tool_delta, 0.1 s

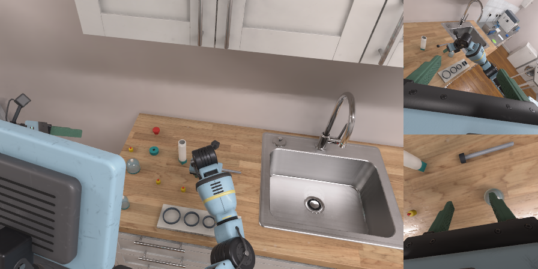R 42 946 728, 7 93 36, 98 0 -20, 69. L -289 560 532, 86 41 29, 44 -33 -84, 110. Base. Camera 1040, 2 70 71, 100 -2 0

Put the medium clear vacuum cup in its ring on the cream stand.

R500500500500500500501 L500499500
